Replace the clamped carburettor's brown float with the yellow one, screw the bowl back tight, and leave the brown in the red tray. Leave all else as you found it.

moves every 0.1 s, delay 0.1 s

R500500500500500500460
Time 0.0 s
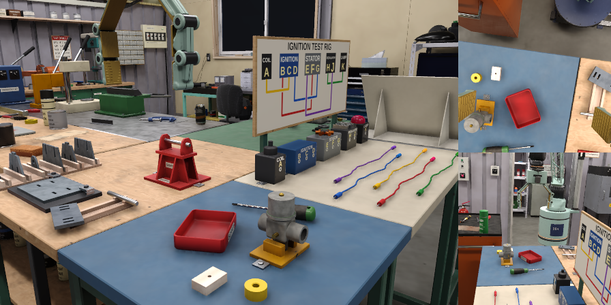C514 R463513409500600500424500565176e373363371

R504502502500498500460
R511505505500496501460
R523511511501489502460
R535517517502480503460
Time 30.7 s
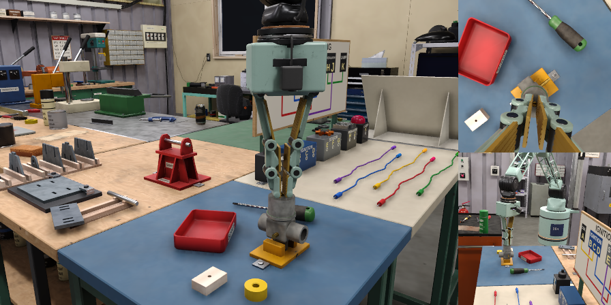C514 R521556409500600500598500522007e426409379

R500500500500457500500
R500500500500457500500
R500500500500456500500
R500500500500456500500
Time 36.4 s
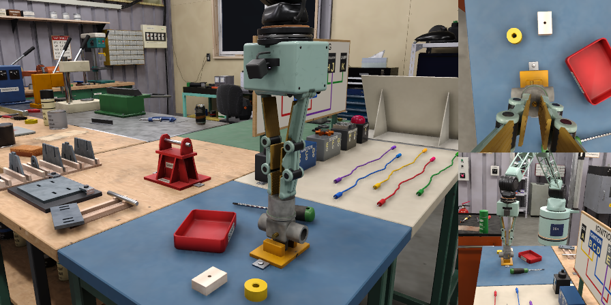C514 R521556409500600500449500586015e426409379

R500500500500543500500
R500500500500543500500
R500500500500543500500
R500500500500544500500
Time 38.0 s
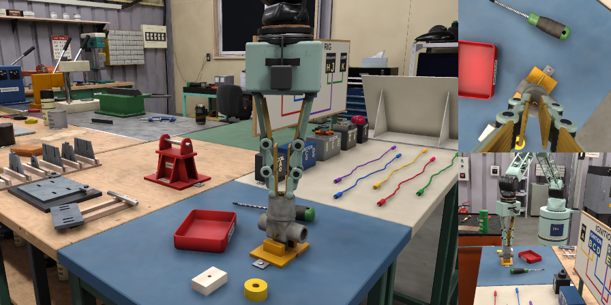C514 R521556409500600500595500469015e426409379

R500501500500543500500
R500501500500543499500
R500501500500537499500
R500500500500521500500
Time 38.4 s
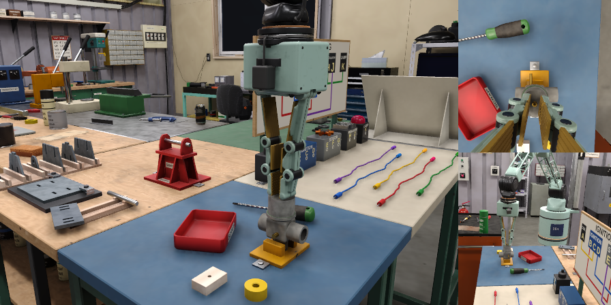C514 R521557409500600500560500420015e426409379

R500500500500507500500
hold
hold
R500500500500499500492
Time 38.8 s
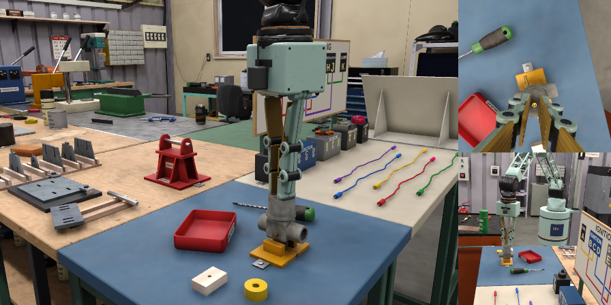C514 R521557409500600500543500410015e426409379

hold
hold
hold
R500500500500494500500
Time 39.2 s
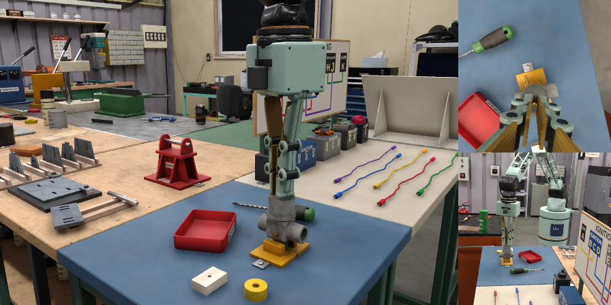C514 R521557409500600500544500410008e426409379

R500500500500478500500
R500500500500464500497
R500500500500457500500
R500500500500456500500
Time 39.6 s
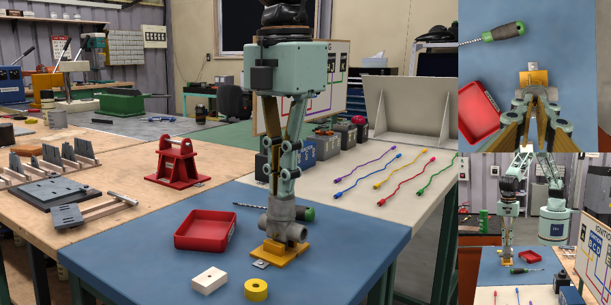C514 R521557409500600500567500426007e426409379

R500500500500456500500
R500500500500457500500
R500500500500457500500
R500500500500456500500
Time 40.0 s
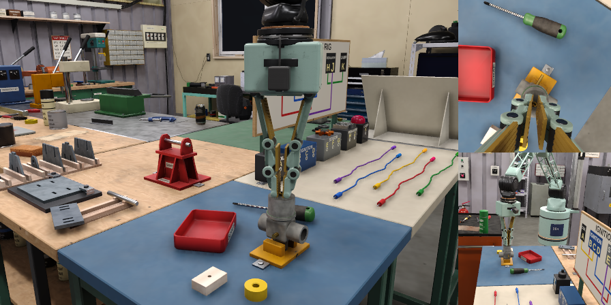C514 R521557409500600500598500478007e426409379

R500500500500456500500
R500500500500457500500
R500500500500457500500
R500500500500457500500
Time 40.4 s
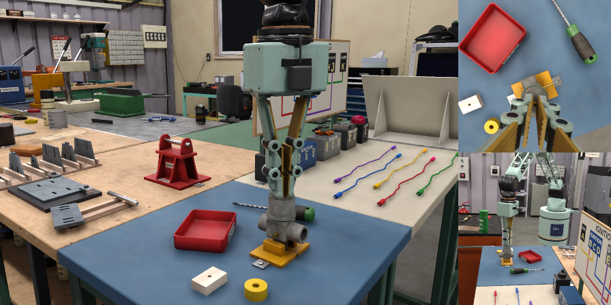C514 R521557409500600500589500546007e426409379

R500500500500456500500
R500500500500456500500
R500500500500456500500
R500500500500457500500
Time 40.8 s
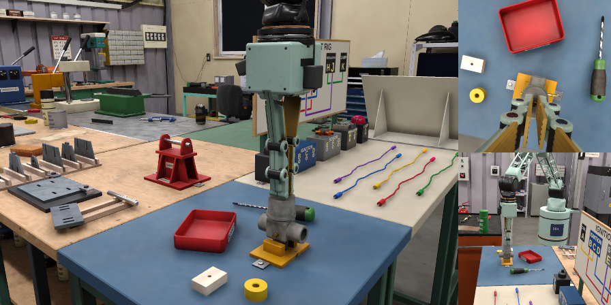C514 R521556409500600500544500590007e426409379

R500500500500457500500
R500500500500457500500
R500500500500457500500
R500500500500457500500
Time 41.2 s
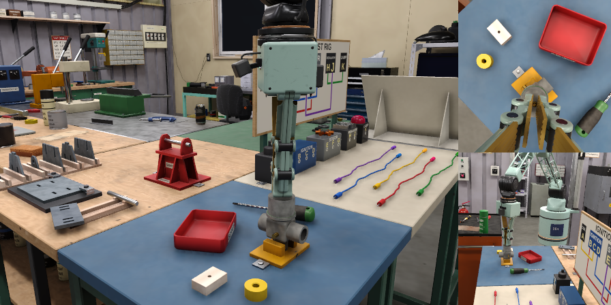C514 R521556409500600500492500600007e426409379

R500500500500456500500
R500500500500456500500
R500500500500457500500
R500500500500457500500
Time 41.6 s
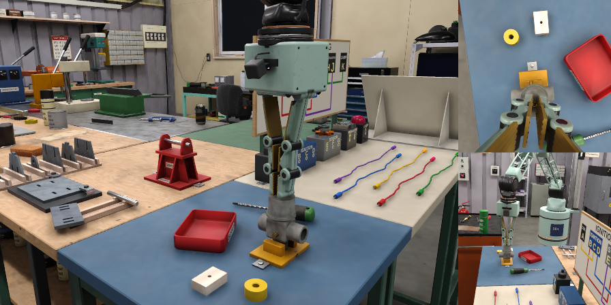C514 R521556409500600500429500571007e426409380

R500500500500457500500
R500500500500457500500
R500500500500457500500
R500500500500456500500
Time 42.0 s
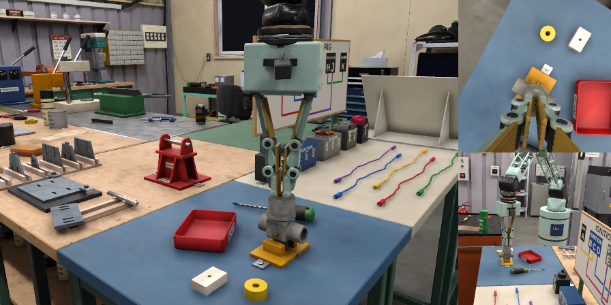C514 R521556409500600500401500517007e426409380

R500500500500456500500
R500500500500456500500
R500500500500457500500
R500500500500457500500
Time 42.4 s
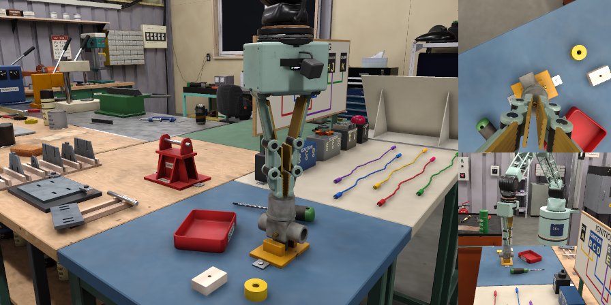C514 R521556409500600500407500463007e426409379

R500500500500457500500
R500500500500456500500
R500500500500456500500
R500500500500457500500
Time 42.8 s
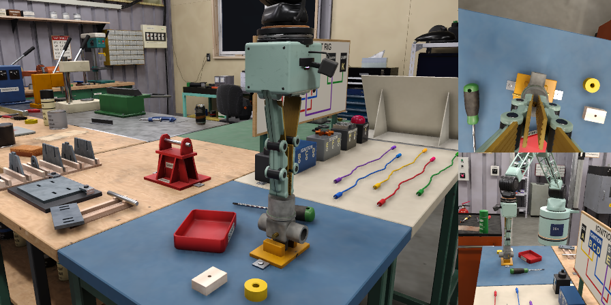C514 R521556409500600500446500416007e426409379

R500500500500457500500
R500500500500459500500
R500500500500472500500
hold
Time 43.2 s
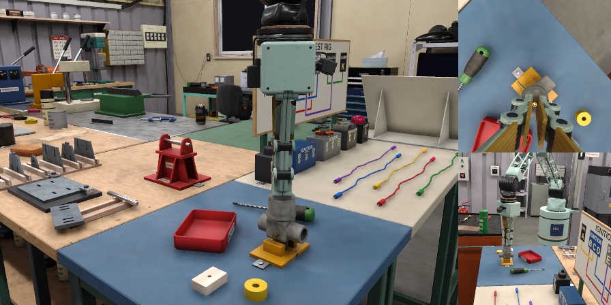C514 R521556409500600500504500400007e426409379

hold
hold
R500500500500500500508
hold
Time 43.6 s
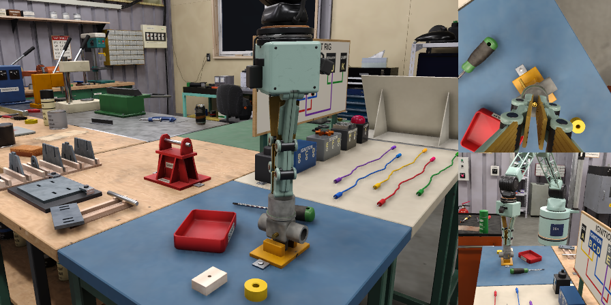C514 R521556409500600500515500401007e426409379

hold
hold
R500500500500508500500
R500500500500524500500
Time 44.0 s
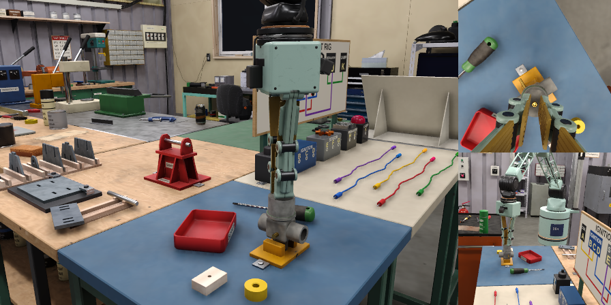C514 R521556409500600500514500401015e426409379

R500500500500538500500
R500500500500544500500
R500500500500544500500
R500500500500543500500
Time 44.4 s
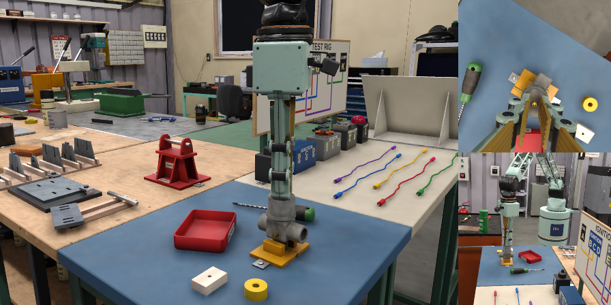C514 R521556409500600500463500407015e426409379

R500500500500543500500
R500500500500544500500
R500500500500544500500
R500500500500543500500
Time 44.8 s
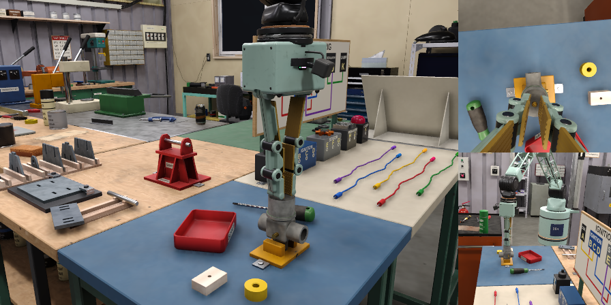C514 R521556409500600500415500447015e426409379

R500500500500543500500
R500500500500544500500
R500500500500544500500
R500500500500543500500
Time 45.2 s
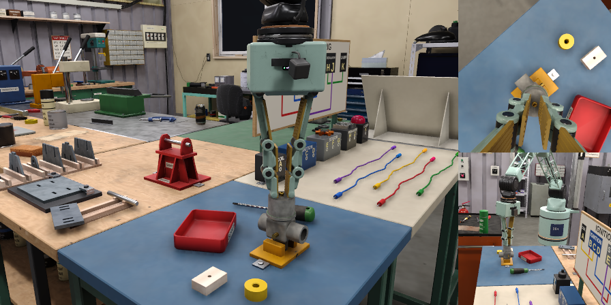C514 R521556409500600500400500506015e426409379

R500500500500543500500
R500500500500543500500
R500500500500543500500
R500500500500544500500
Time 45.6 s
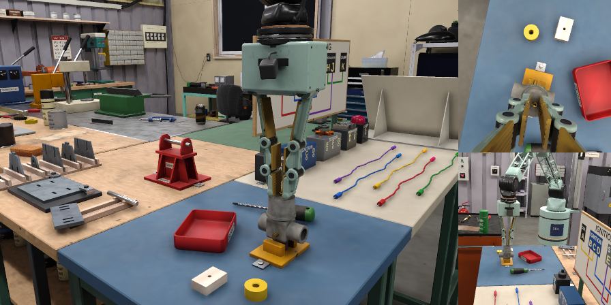C514 R521556409500600500422500563015e426409379

R500500500500544500500
R500500500500543500500
R500500500500543500500
R500500500500543500500
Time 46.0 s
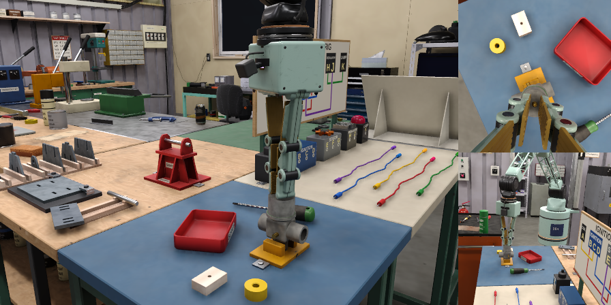C514 R521556409500600500473500596015e426409380

R500500500500544500500
R500500500500544500500
R500500500500543500500
R500500500500543500500
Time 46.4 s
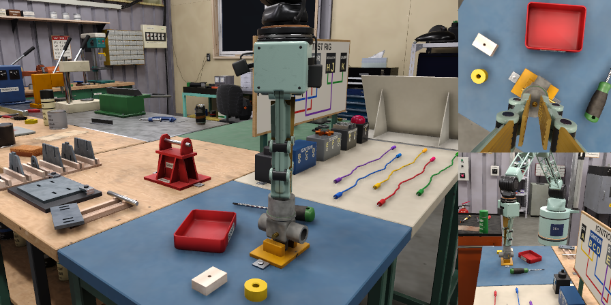C514 R521556409500600500542500591015e426409380

R500500500500543500500
R500500500500544500500
R500500500500543500500
R500500500500543499500
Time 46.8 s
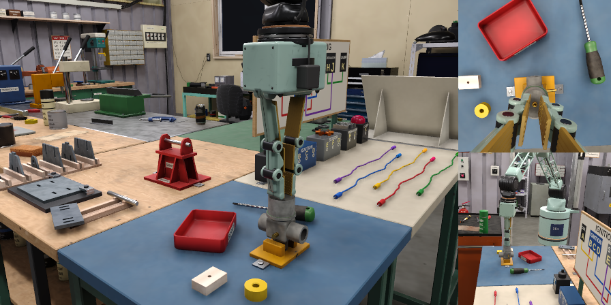C514 R521556409500600500583501556015e426409380

R500500500500544499500
R500500500500543500500
R500500500501543500500
R500500500500543500500
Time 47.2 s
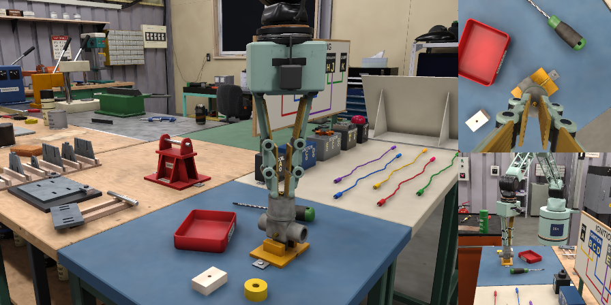C514 R521556409500600500600500497015e426409380

R499499500500544500500
R500500501500544500500
R500501500500543500500
R500500500500543500500
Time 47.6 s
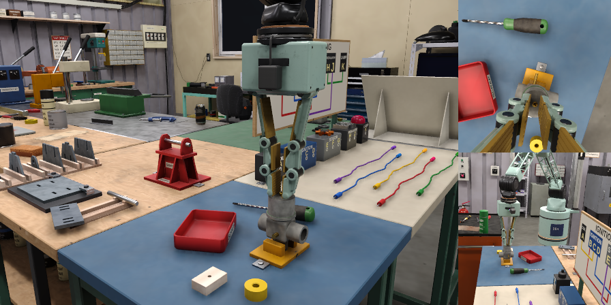C514 R521556409500600500579500439015e426409380

R500500500500541500500
R500500500500526500500
R500500500500510500500
hold
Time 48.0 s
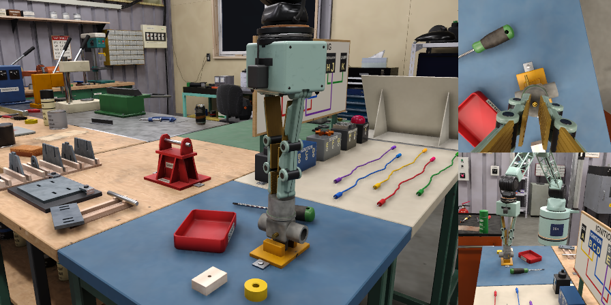C514 R521556409500600500543500410015e426409380

hold
R500500500500499500492
hold
R500500500500500500500
hold
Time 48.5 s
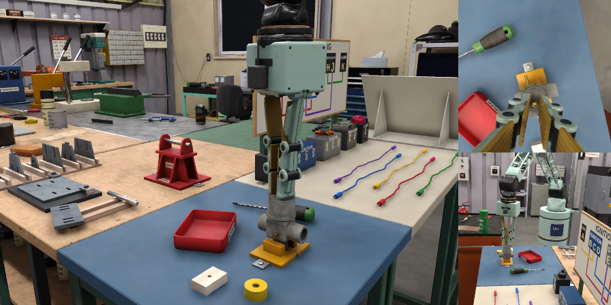C514 R521556409500600500544500410008e426409379

hold
hold
R500500500500497500500
R500500500500483500500
R500500500500467500500
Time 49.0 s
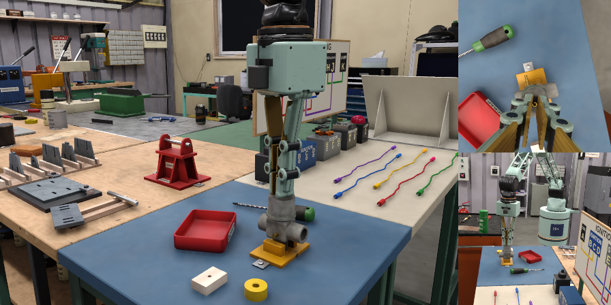C514 R521556409500600500552500414008e426409380

R500500500500458500500
R500500500500456500500
R500500500500456500500
R500500500500457500500
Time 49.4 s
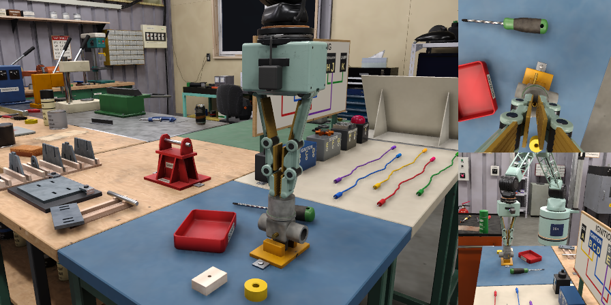C514 R521556409500600500588500453008e426409379

R500500501500457500500
R500500501500456500500
R500500501500456500500
R500500500500457500500
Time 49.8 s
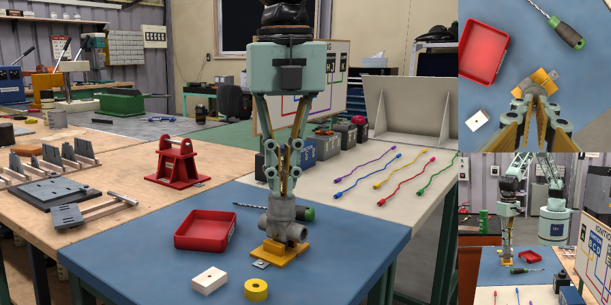C514 R521556409500600500599500513008e426409379

R500500500500457500500
R500500500500457500500
R500500501500456500500
R500500501500456500500
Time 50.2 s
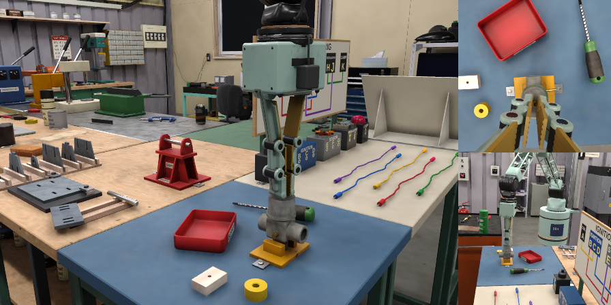C514 R521556409500600500573500568008e426409379

R500500501500457500500
R500500500500457500500
R500500500500456500500
R500500500500456500500
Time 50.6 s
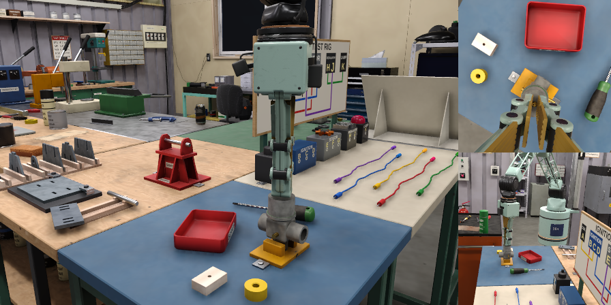C514 R521556409500600500520500598008e426409379

R499500500500457500500
R499500500500457500500
R499500500500457500500
R500500500500456500500
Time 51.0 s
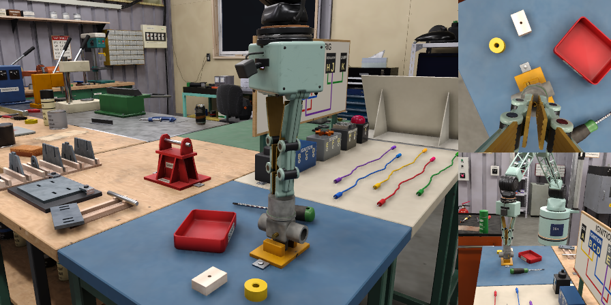C514 R521556409500600500459500591008e426409379

R500500500499456500500
R500500500499456500500
R500500500500457500500
R500500500500457500500
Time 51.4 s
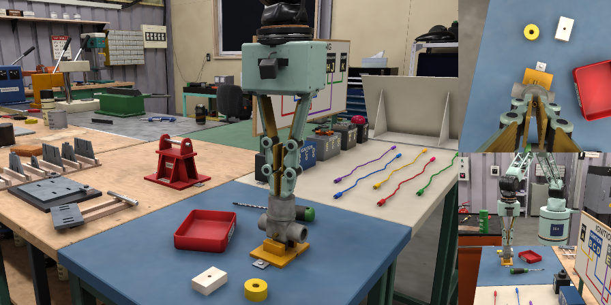C514 R521556409500600500410500543008e426409379

R500500500500457500500
R500500500500457500500
R500500500500457500500
R500500500500456500500
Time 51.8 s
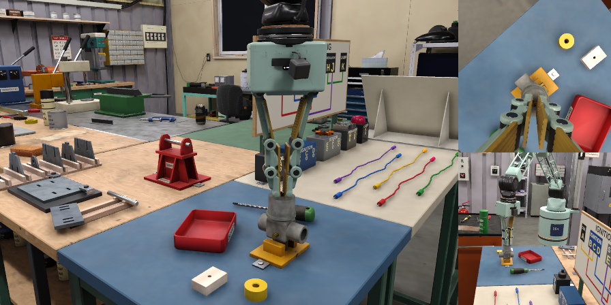C514 R521556409500600500401500483008e426409379

R500500500500456500500
R500500500500457500500
R500500500500457500500
R500500500500457499500
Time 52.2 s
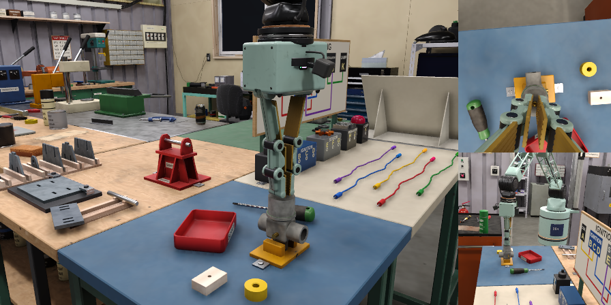C514 R521556409500600500425500434008e426409379

R500500500500457499500
R500500500500456500500
R500500500499456500500
R500500500500457500500
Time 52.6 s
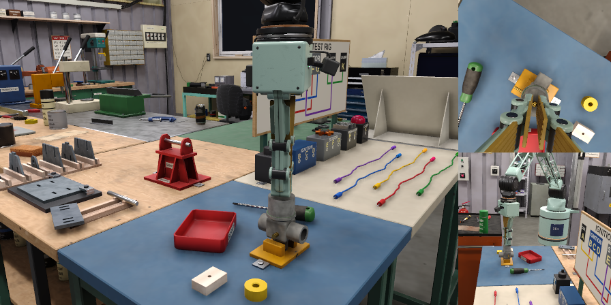C514 R521556409500600500477500403008e426409379

R500500500500468500500
R500500500500484500500
hold
hold
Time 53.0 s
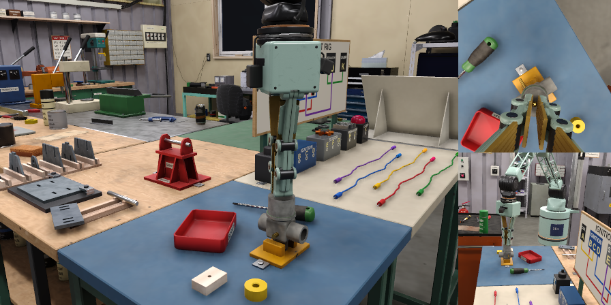C514 R521556409500600500515500401008e426409379

R500500500500501500507
hold
hold
hold
hold
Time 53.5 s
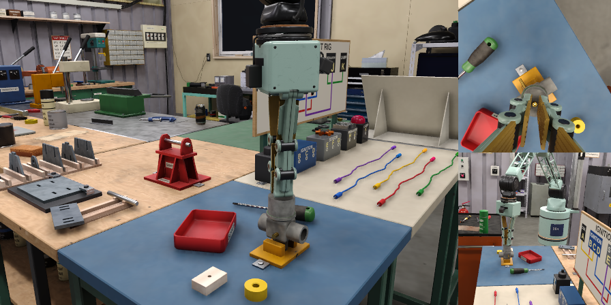C514 R521556409500600500515500401015e425409379

R500500500500511500500
R500500500500528500500
R500500500500540500500
R500500500500543500500
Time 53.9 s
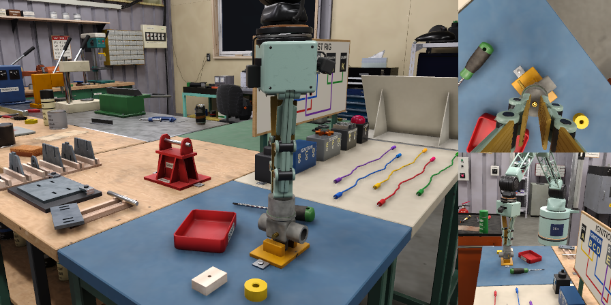C514 R521556409500600500497500400015e425409379

R500500500500544500500
R500500500500544500500
R500500500500544500500
R500500500500543500500
